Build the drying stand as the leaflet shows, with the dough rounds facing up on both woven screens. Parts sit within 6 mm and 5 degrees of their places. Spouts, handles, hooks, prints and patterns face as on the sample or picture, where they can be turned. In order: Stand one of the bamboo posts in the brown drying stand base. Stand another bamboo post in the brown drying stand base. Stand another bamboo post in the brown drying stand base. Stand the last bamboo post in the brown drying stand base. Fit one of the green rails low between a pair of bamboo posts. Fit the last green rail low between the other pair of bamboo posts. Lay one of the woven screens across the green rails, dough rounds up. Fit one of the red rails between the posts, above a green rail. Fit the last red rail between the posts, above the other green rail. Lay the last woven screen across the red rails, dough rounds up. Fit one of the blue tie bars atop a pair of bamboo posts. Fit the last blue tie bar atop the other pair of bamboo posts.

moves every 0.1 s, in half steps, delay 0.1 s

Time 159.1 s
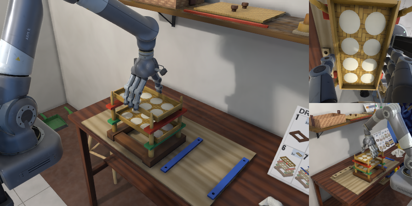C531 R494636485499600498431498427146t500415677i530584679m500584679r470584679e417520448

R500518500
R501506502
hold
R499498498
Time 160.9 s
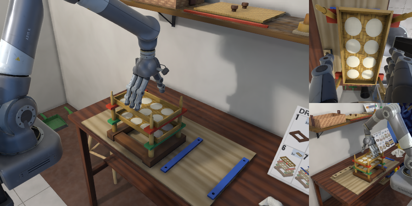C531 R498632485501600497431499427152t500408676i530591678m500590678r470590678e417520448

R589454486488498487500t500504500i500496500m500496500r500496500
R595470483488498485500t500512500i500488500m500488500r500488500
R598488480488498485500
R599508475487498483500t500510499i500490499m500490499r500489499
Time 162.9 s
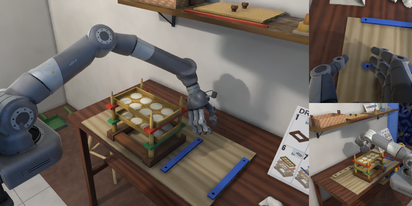C531 R566675485540585465435500424060t500454676i530537678m500537678r470538678e452576482

R501512502t500504500i500499500m500499500r500499500
R501502502
Rt500505500i500501500m500501500
Rt500503499i500499499m500499499r500498499
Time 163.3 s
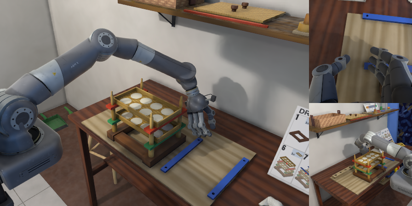C531 R566679486540585465435500424054t500458676i530536678m500536678r470536678e453579482

Rt500502500i500501500m500501500r500501500
R500502500r500501500
R500510500
R500518500e505506496
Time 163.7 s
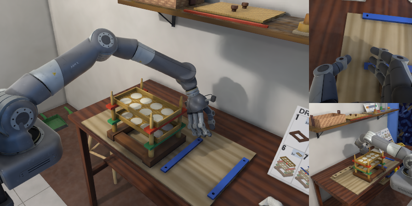C531 R566679486540585465435500424052t500461676i530536678m500536678r470536678e453579482

R500522500
R503520497
R518512483
R535504468
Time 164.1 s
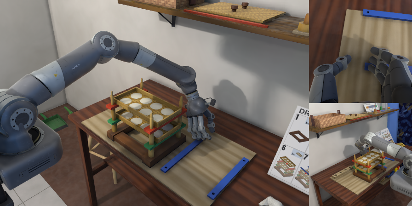C531 R567683486540585465435500424052t500461676i530536678m500536678r470536678e454581482

R541504462
R535504468r500500501
R521504480
R512502491
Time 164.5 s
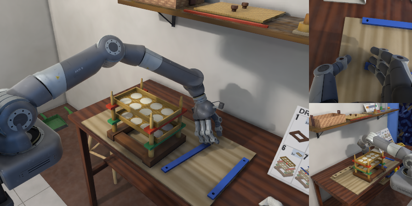C531 R574683479540585465434499424052t500461676i530536678m500536678r470536678e460583478

R503498497r500501501
R501492498
R502484499
R500480500
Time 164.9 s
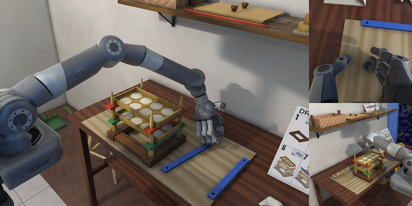C531 R575682478540585465435500424052t500461676i530536678m500536678r470537679e461583477

R498488501
hold
hold
R499480498501492502500t500505500i500496500m500496500r500495500
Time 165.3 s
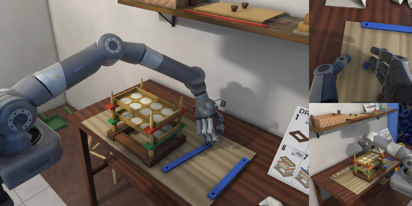C531 R575680478540585465435500424052t500461676i530536678m500536678r470537679e460582477

R496464495500484506500t500512500i500488500m500488500r500487500
R493466489501478510500t500512500i500488500m500488500r500487500
R492482488502472514500t500513500i500488500m500488500r500487500
R494488485500468515500t500511500i500490500r500493499
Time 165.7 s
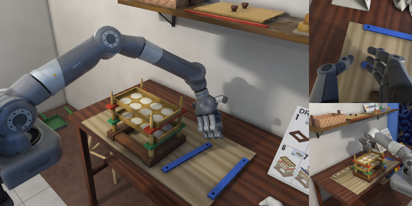C531 R574674477540587471446497416032t500471676i530526678m500526678r470526679e459574474

R492488486500468515500t500506500i500495500m500494500r500494500
R490488486500468516500t500502500i500499500m500499500r500499500
R489488484500468516500t500503498i500498499m500497499r500496499
R487490483502468514500t500502500i500497500m500497500r500498500
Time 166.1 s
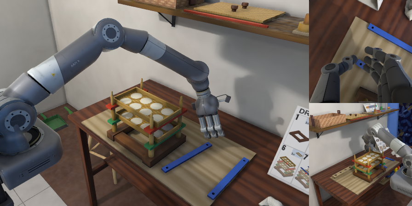C531 R572672474535592480469491405019t500478676i530520678m500520678r470520678e462565466

R483492484502470514500t500505498i500497499m500497499r500497499
R478494479500470515500t500508498i500496499m500496499r500496499
R472496474500470515500t500499500i500501500m500501500r500499500
R458500466502470514500t500501500i500499500m500499500r500499500
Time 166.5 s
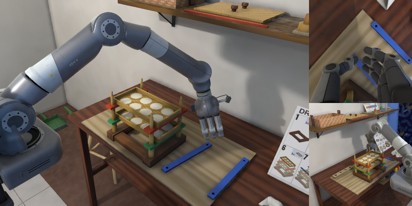C531 R567670470529595488494490401010t500483674i530517677m500517677r470516677e464557457

R443504457502472514500t500497502i500501501m500501501r500502501e497452445
R438508457500472515500
R441510460500470515500
R450512470500470516500
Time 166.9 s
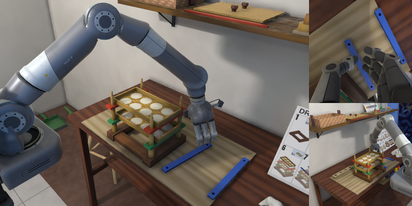C531 R555672461521598495518491402014t500481676i530518678m500518678r470517678e463547446

R463512479500470516500
R473514485500468516500
R474516488500468516500
R477516490500468516500
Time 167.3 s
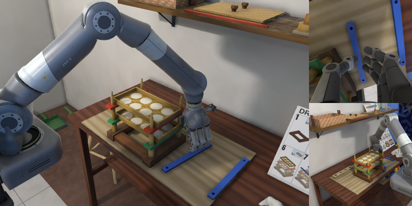C531 R546675457510599499542495409014t500480676i530518678m500518678r470517678e464544437

R479518491500470515500
R486526493501478510500
R491530496500488506500
R495522497499494504500
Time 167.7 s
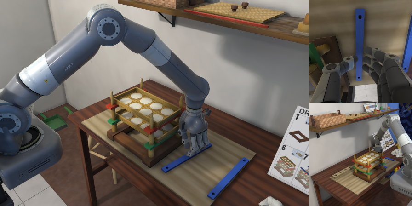C531 R542680455501600500559499419014t500480676i530518678m500518678r470517678e468547433

R498510501
hold
hold
hold
R500510500
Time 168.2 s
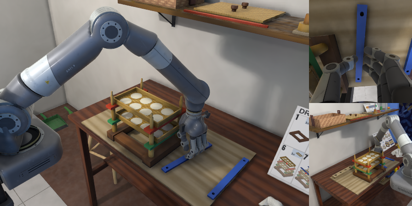C531 R542682455500600500561500420014t500480676i530518678m500518678r470517678e469549433

R500520500
R500524500
R500520500
hold
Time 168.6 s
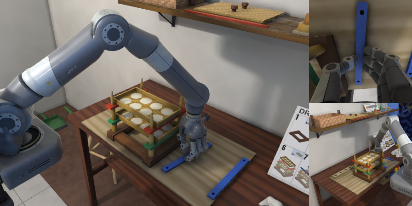C531 R542685455500600500561500420014t500480676i530518678m500518678r470517678e471551434

R500502500
hold
Rt500506500i500495500m500495500r500494500
hold
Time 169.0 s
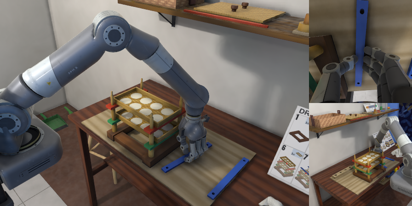C531 R542687455500600500561500420014t500481676i530518678m500518678r470517678e471552434

Ri500495500m500495500
Rt500506500i500494500m500494500r500493500
Rt500506500i500495500m500494500r500494500
Ri500500499m500494500r500499500
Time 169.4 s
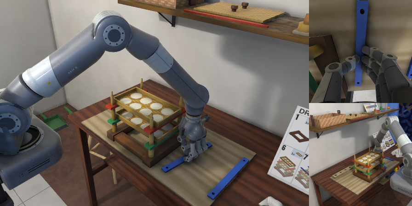C531 R542686455500600500561500420003t500486677i530512679m500512679r470512679e471551434

Rt500505497i500498498m500498498r500497498
Rt500510495i500495498m500495497r500494497
Rt500515492i500491497m500492496r500491496
Rt500517492m500491496r500490496
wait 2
R500494500
R500482500
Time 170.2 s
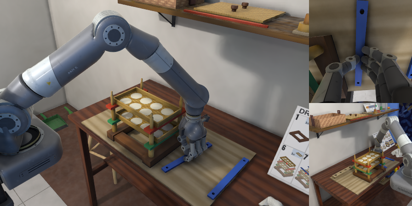C531 R542686455500600500561500420002t500486677i530512678m500512679r470512679e471551434

R500462500
R499452498
R500462500
R500480500
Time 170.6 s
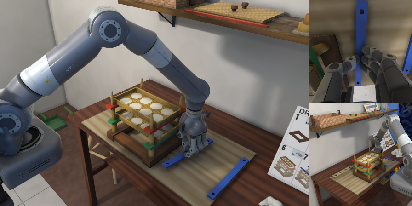C531 R542679455500600500561500420002t500486677i530512678m500512679r470512679e468547433

hold
hold
hold
R503470497500506500500e492486488
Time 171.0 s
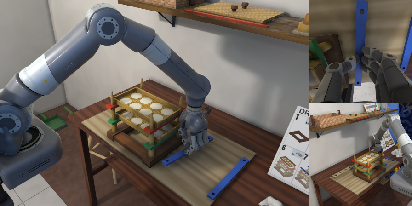C531 R542677455500600500561500420002t500486677i530512678m500512679r470512679e467546433

R509438494500512500500e482474486
R516412489500520500500
R520402488500526500500
R522396488500528500500
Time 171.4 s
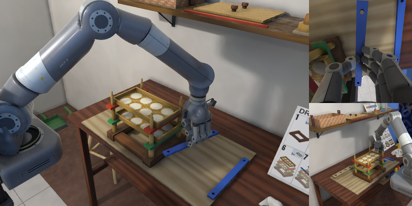C531 R544662453500600500551500414002t500486677i530512678m500512679r470512679e464542431

R519394487500528500500
R515396494501530502500
R507402502501534502500
R496412516500536500500
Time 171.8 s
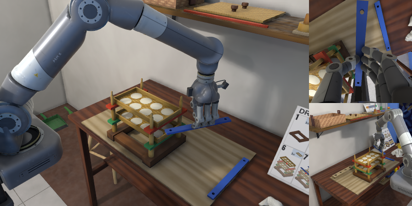C531 R548639451500600501529500404002t500486677i530512678m500512679r470512679e458536430

R483424528500534500500
R472436541498536501500
R462450550498536501500
R452464561501536502500
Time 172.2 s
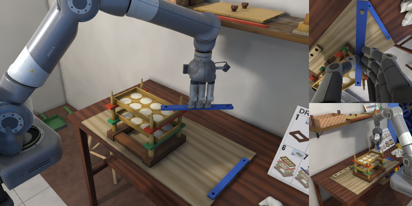C531 R543623458501600500501500400002t500486677i530512678m500512679r470512679e451531433

R445474565501536502500e462482514
R437482573500536500500e461482515
R432484578500536500500
R431486581501536502500
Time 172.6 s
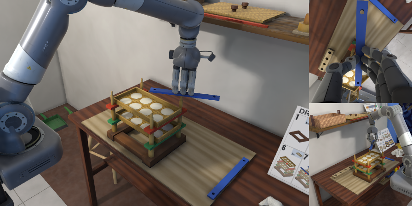C531 R531617474501600500473501404002t500486677i530512678m500512679r470512679e442526437

R433490580501536502500
R438498577500536500500
R444506569498536501500
R454516560501534502500
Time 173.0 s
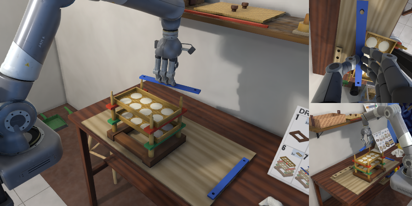C531 R516616491501600500448500415002t500486677i530512678m500512679r470512679e434524442

R466524549501530502500
R479526529500520500500
R489526513500510500500
R495516505
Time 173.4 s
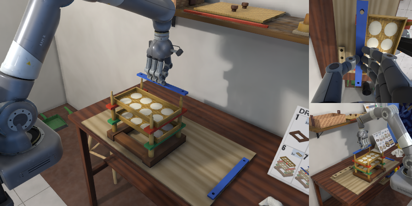C531 R510621500500600499432500427002t500486677i530512678m500512679r470512679e431525447

R499506502
R500502500502500499500
R500500500
hold
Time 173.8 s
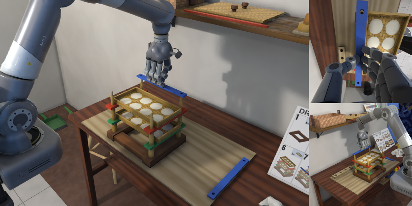C531 R509623501500600500431500427002t500486677i530512678m500512679r470512679e431525448

hold
R500504500
R502506499500502500500
R502508499
R500508500
